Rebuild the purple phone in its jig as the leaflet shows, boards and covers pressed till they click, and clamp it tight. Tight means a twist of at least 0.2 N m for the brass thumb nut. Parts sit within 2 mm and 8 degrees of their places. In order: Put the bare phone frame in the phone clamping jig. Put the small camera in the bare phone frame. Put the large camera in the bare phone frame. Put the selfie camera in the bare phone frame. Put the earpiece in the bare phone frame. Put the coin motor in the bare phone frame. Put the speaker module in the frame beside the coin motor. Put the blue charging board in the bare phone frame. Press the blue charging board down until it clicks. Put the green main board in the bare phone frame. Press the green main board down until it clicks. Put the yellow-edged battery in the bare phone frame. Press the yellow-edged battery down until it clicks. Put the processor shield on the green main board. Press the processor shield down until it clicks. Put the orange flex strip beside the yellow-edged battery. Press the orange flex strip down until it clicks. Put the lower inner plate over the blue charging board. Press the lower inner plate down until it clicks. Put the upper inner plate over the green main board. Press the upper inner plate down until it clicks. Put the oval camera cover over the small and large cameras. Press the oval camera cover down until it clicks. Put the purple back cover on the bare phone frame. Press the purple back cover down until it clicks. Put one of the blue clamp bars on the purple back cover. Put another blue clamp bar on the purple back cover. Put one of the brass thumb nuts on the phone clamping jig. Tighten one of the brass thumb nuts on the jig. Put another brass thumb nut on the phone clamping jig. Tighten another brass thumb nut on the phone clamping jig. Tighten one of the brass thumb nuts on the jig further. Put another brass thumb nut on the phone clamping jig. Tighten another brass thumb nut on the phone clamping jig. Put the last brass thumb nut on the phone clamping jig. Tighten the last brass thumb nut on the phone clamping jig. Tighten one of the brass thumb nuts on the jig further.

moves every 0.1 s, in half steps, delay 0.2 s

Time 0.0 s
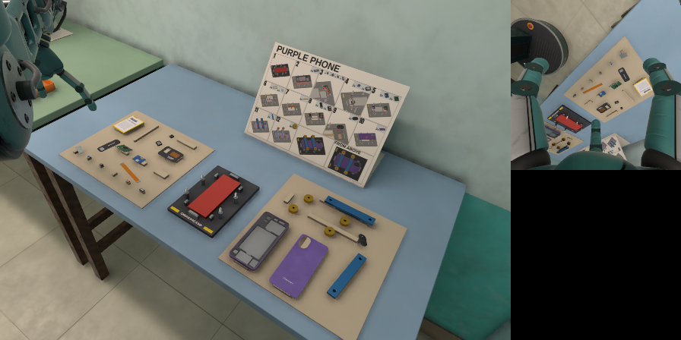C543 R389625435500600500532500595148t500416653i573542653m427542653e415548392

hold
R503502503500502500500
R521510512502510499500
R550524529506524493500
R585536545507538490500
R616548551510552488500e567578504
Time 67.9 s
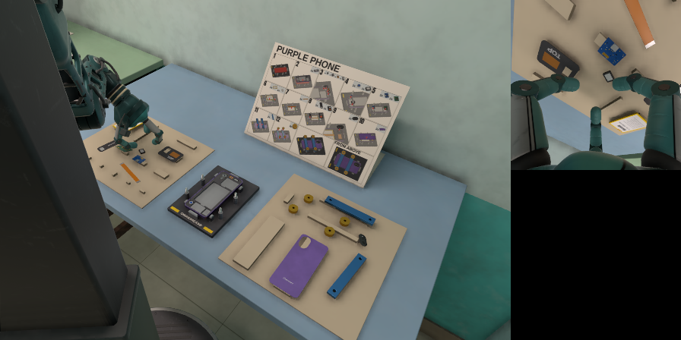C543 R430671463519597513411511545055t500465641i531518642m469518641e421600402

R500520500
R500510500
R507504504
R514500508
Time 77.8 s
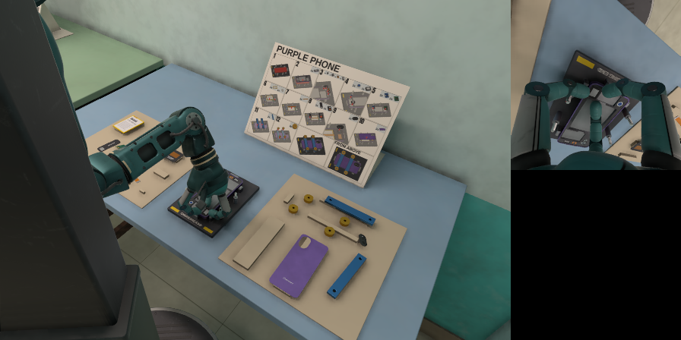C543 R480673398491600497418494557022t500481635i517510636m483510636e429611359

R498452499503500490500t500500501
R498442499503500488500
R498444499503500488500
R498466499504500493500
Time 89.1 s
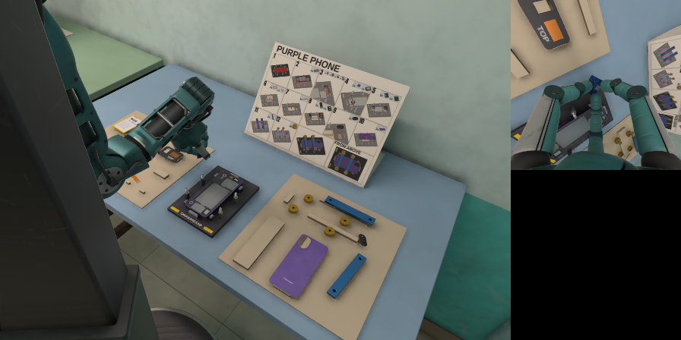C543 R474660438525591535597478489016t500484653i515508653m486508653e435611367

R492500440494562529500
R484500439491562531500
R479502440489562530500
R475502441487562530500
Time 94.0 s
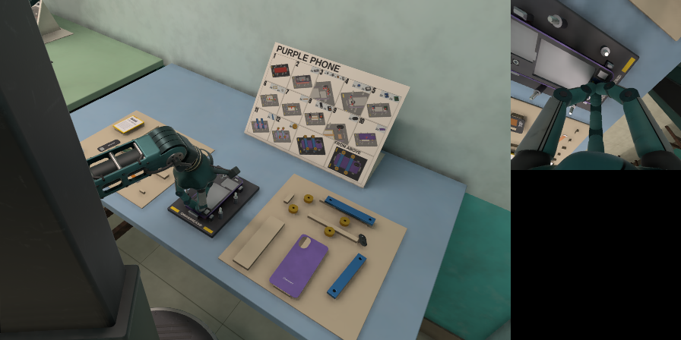C543 R475669401501600500443501418000t500493653i506504652m493504653e412607348

R499476502t500497500i503502501m498501500
R500460500t500497500m498501500
R499470498i502501500m498501500
R499488498
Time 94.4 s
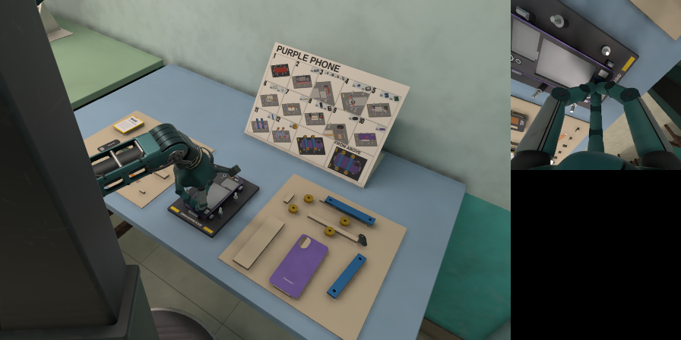C543 R475666402500600500443500418003t500490653i508505653m492505653e412607347

hold
hold
hold
hold
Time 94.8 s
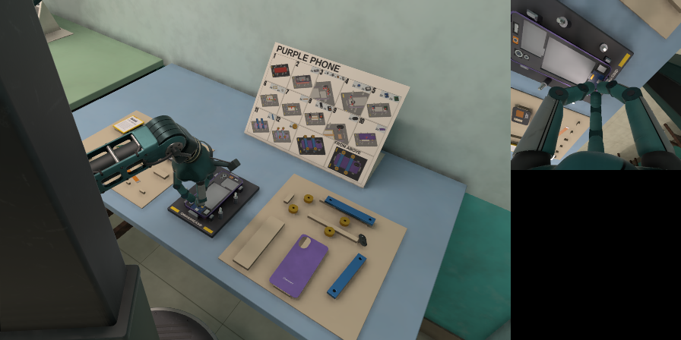C543 R475663401500600500443500418006t500489653i510506652m490506653e412607347

R488488513500494500500t500495500i505503500m496503500
R473478530499484502500t500489500i509505500m491505500
R453480557500468506500t500485500i513508500m487508500
R435490577499454510500
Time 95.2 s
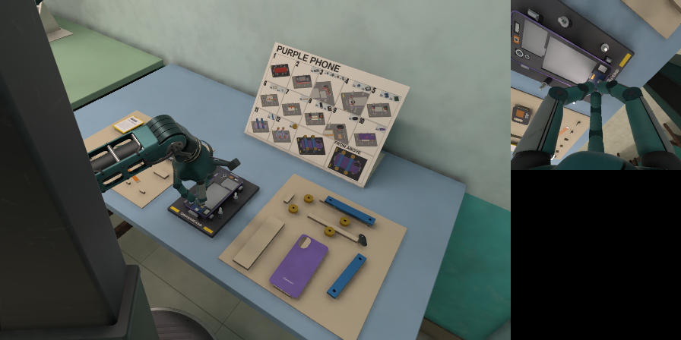C543 R473662403500600500445500416010t500486653i512507652m489507653e413607346

R426498587498448514500
R423500590498448516500
R423500590495452517500
R423500590495456517500
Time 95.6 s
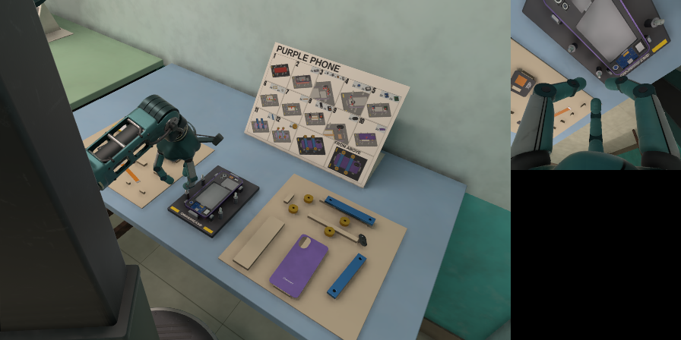C543 R460660419494600497475496403037t500473653i523513652m477513653e424610350

R423500590493462519500
R423500590491464518500
R425500591491468516500
R422500592491470516500
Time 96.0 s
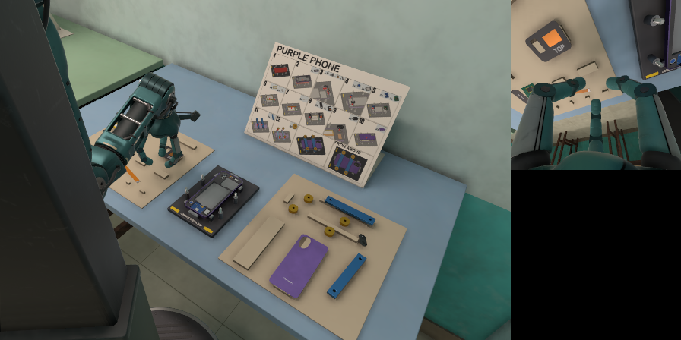C543 R443660437484598488506489401038t500473653i523514652m476514653e433611367

R423500590490474514500
R425502589490476512500
R432510581493476510500
R444522565493478509500
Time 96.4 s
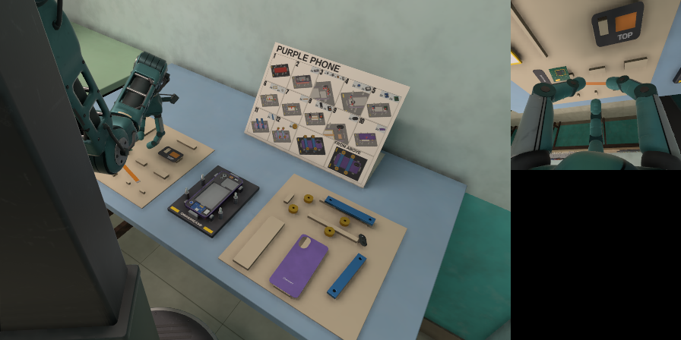C543 R426660455479595477528483406038t500473653i523514652m476514653e435606390

R465530542496484505500
R484532520499490504500
R496522505
hold
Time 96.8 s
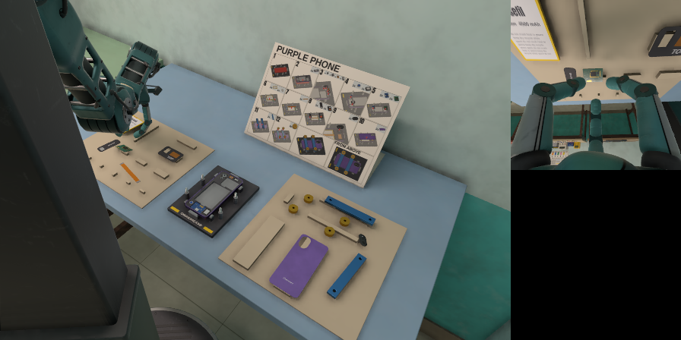C543 R416665467478592469542480412038t500473653i523514652m476514653e433600404

hold
hold
R496526493498500499500
R491546487496500501500
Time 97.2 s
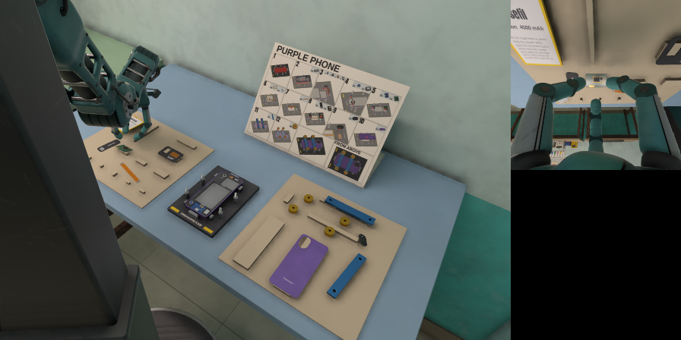C543 R416666467478592469543481412038t500473653i523514652m476514653e434600404

R491542487
R494526492
R495516495
R498512491
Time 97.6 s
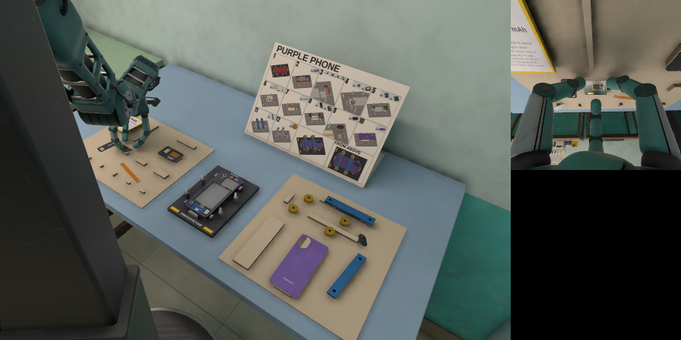C543 R415674465478592467543479412037t500474652i523514652m476514653e433599405

R498512491
Rt500497501
hold
Rt500496502i501501501
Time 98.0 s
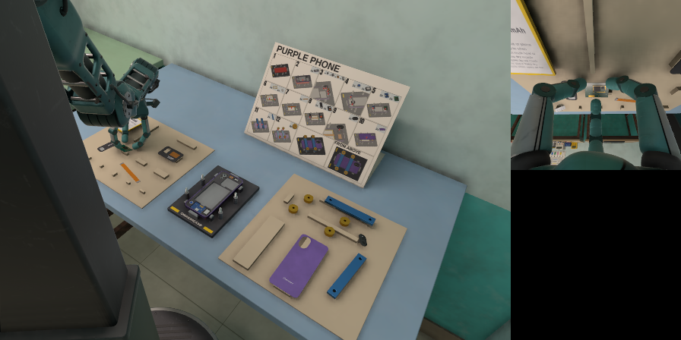C543 R414674465477592468543480412036t500475651i523513652m476514653e433600404

Rt500500502i499500501m503498500
Rt500502501i497498501m505497500
Rt500503501
Rt500504500i496498500m505497499
Rt500500501i499499500m502499499
Rt500503499i495497498m506496497
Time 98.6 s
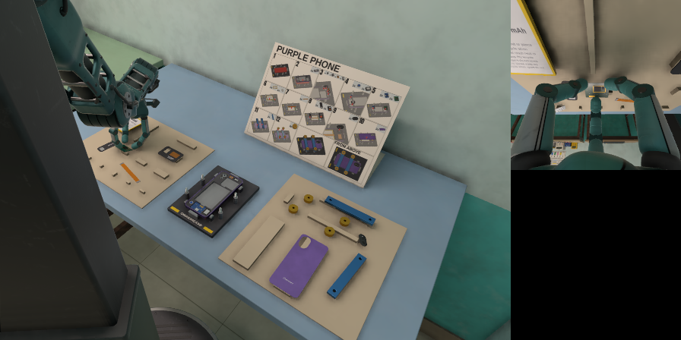C543 R414674465477592468543480412028t500478652i519511652m481511653e433600404

Ri495497498
hold
hold
R499506496m501499500
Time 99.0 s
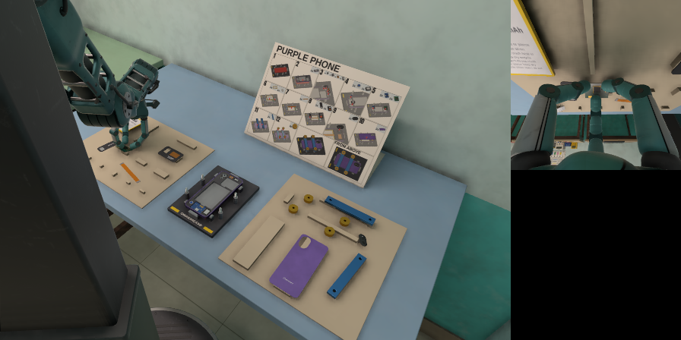C543 R414675465477592468543480412016t500483650i515508650m486508650e433600404

Rt500499501
hold
Rt500499501
R500500500500500500500t500499501m501499500
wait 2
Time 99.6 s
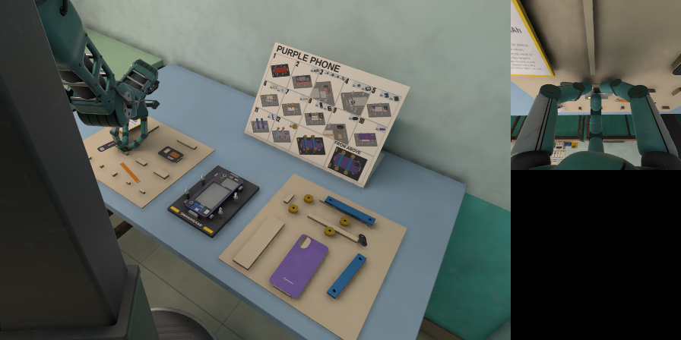C543 R414675465477592468543480412013t500484650i513508650m488507650e433600404

Rt500500501i499499500
hold
R500500500t500496503i504502503m495503503
R500498500t500495503
R500494500503500497500t500490503i507504502m492505502
R498492499513500489500t500485502i508505501m491505501
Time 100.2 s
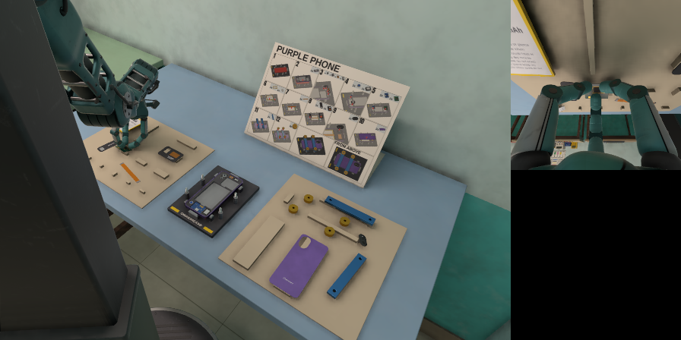C543 R414674465477592468543480412017t500483652i515509652m486508652e433600404

R497492497524500482500t500486501i507504500
R497492495529500479500t500492500m495503500
R497490495531500480500t500501499
R497490497531500480500t500504499
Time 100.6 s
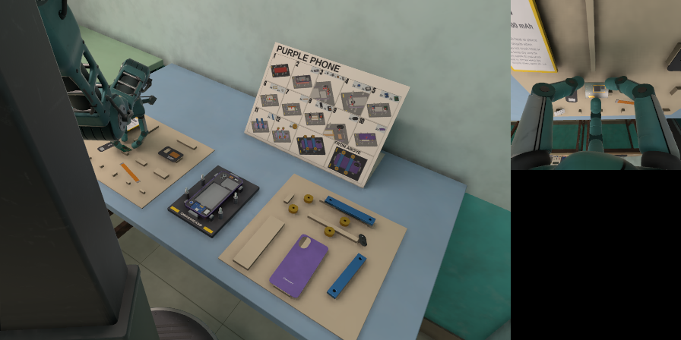C543 R414673465488598482541488410040t500468654i523513653m477513653e431605394

R499488498526500480500t500504499
R499472498
R500464500505500497500
R499476502t500501500
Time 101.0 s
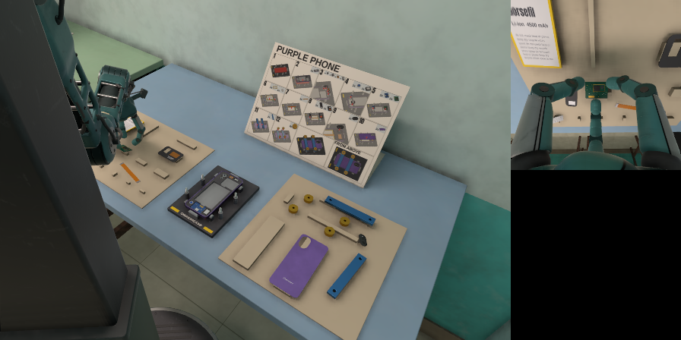C543 R414669464500600499541500409038t500472652i524514653m476514653e429608383

R500494500
hold
hold
R503500505488500507500
R506502508477500514500
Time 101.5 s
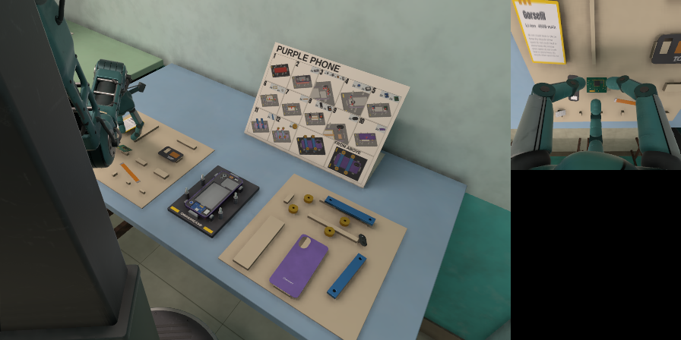C543 R414666465500600500541500409038t500473652i524514653m476514653e429608383

R509502513467500520500
R511504513464500523500
R509500513469500522500
R507500506477500516500
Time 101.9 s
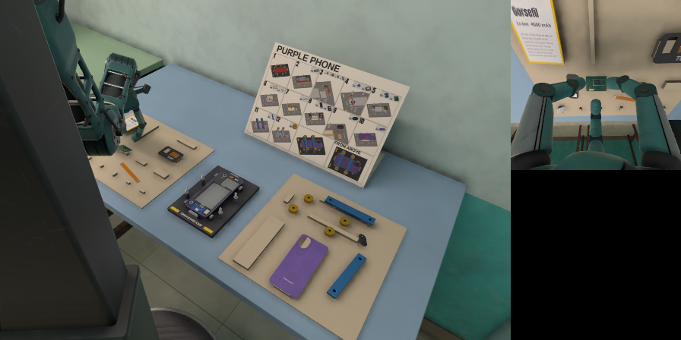C543 R415667466489598482541488410038t500473652i524514653m476514653e431604397

R503498503487500509500
R500498500
hold
hold
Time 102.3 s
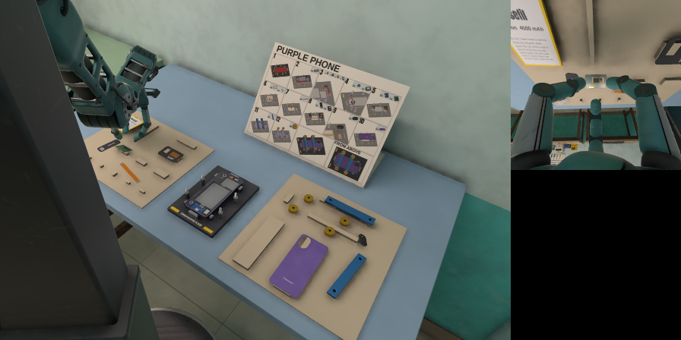C543 R416666467479593468543479412038t500473652i524514653m476514653e433600404

R496524493499500502500
R491546487497498503500
R492544485
R494526492
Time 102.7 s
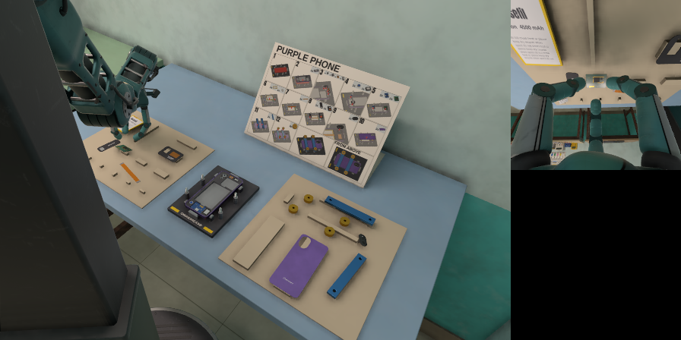C543 R415670466479592468543479412038t500473652i524514653m476514653e433600404

R497516495
R498512493
Rt500498501
Rt500497501
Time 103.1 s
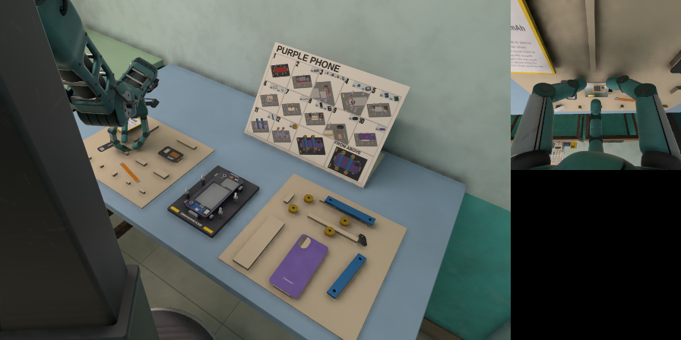C543 R414674465478592468544480412036t500475652i523513652m476514653e433600404

hold
hold
Rt500502501i497498501m505497500
hold
Rt500503501i496498500
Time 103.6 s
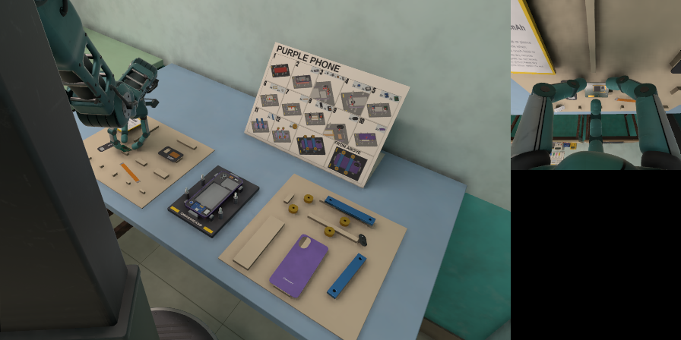C543 R414674465478592468544480412036t500475651i523513652m476514653e433600404

Rt500503501i496498500m504498500
Rt500501501i499500500m501500500
Rt500501500i496498499m505497498
Rt500502499i495497498m507496497
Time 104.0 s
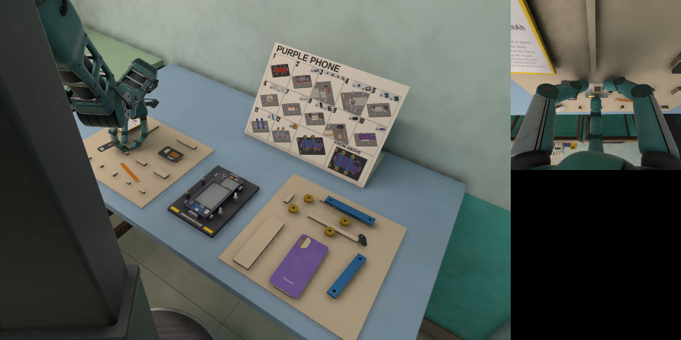C543 R414674465478592468544480412024t500480651i518510652m482511653e433600404

hold
hold
hold
Ri499499500
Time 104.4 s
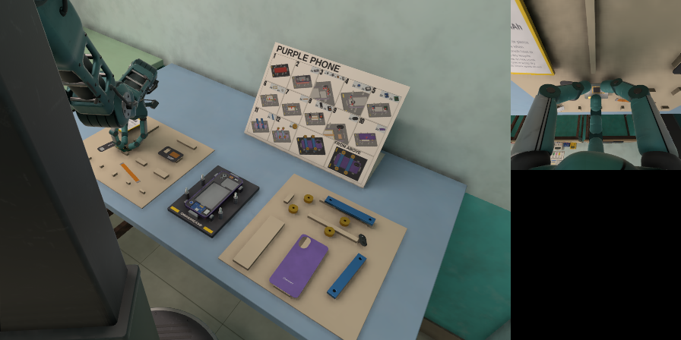C543 R414675464478592468544480413014t500483650i514508650m488507650e433600404

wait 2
R500500500500500500500
hold
Rt500500501
Ri499499500
hold
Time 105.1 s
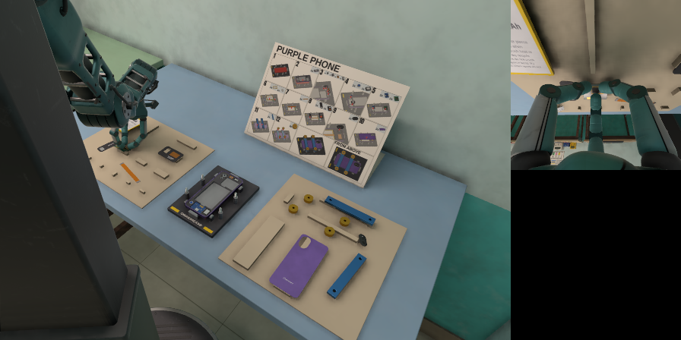C543 R414675464478592468544480413013t500484650i512507650m489507650e433600404

Rt500496502i505503502m495503502
R500498500t500496503i505503502m495503503
R500494500502500499500t500492503i508504502m492504502
R498492499513500491500t500486502i510506501m491505501
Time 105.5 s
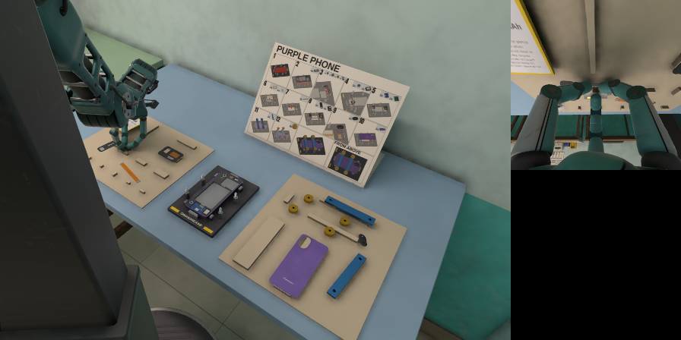C543 R414674464478592468544480412019t500482652i515509652m485509652e433600404

R497492497524500482500t500486501i507504501
R497490495529500479500t500494499
R497490495531500480500t500501499
R497492497531500480500t500504499
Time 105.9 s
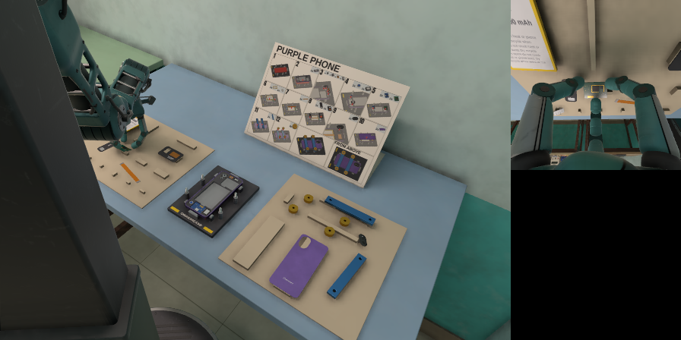C543 R414672464489598484542490410039t500469653i523513653m477513652e431605394

R499488498526500480500
R500474500516500488500
R500464500
R500474500
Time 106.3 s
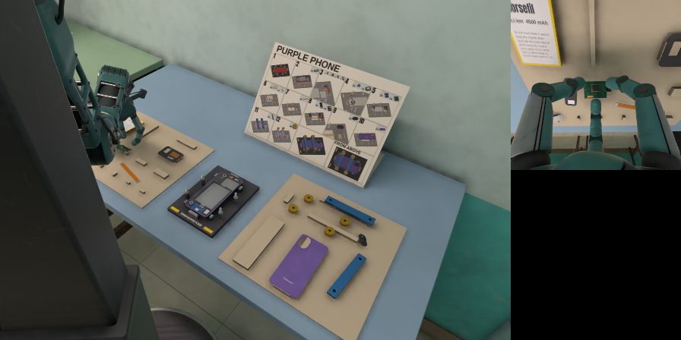C543 R414669464500600500541500409037t500473652i523513653m477513652e429608383

hold
hold
hold
R500488500
R500476500
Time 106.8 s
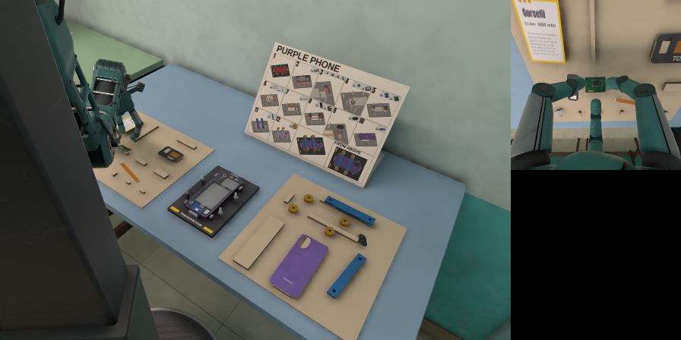C543 R414666464500600500541500409037t500473652i523513653m477513652e429608383

R500474500
R500478500
hold
R500496500
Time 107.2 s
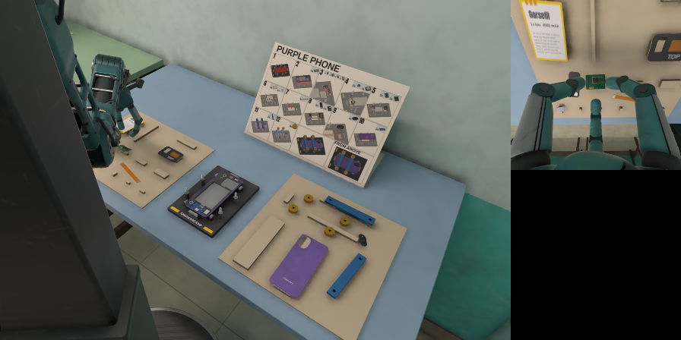C543 R414661464500600500541500409037t500473652i523513653m477513652e429608383

hold
hold
B500500496
B500500484
B500500466
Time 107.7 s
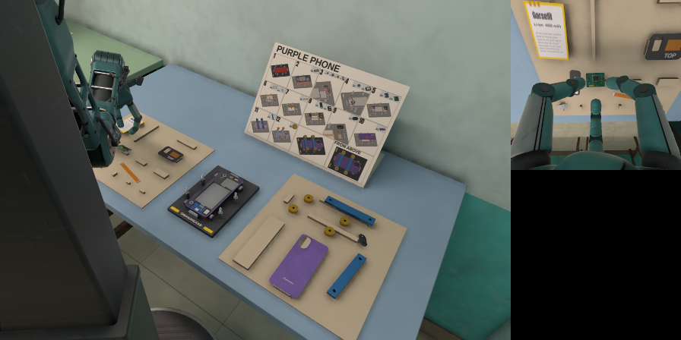C543 R414661464500600500541500409037t500473652i523513653m477513652e429608383

R502500501 B500500449
R504500501 B500500438
B500500432
B500500432
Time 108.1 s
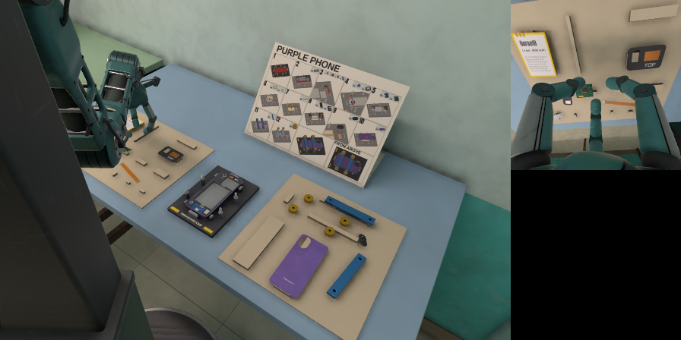C543 R430661466500600500529500404037t500473652i523513653m477513652e435608383

B500500438
B500500450
B500500465
B500500483
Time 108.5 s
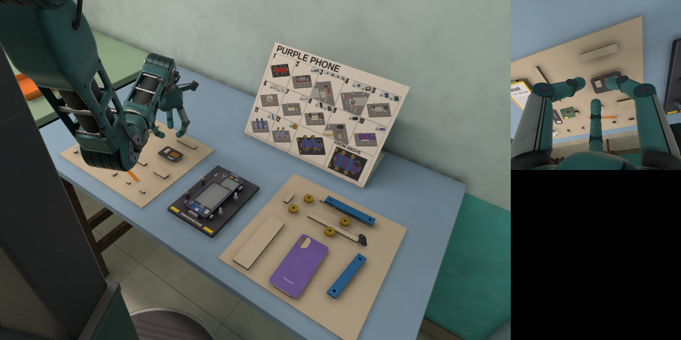C543 R453661464500600500511500401037t500473652i523513653m477513652e442608382

R498500499
hold
hold
hold
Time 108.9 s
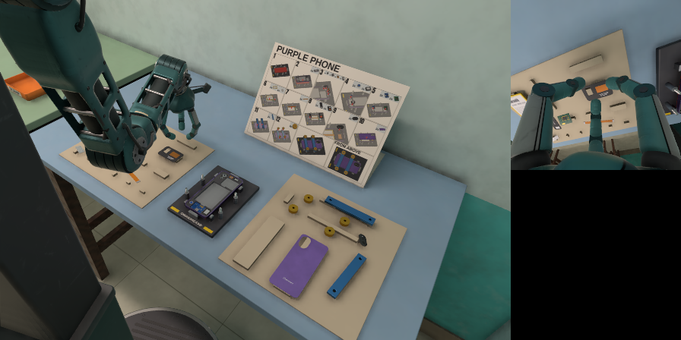C543 R456661463500600500508500400037t500473652i523513653m477513652e443608382

hold
hold
R500498500
Re499514502
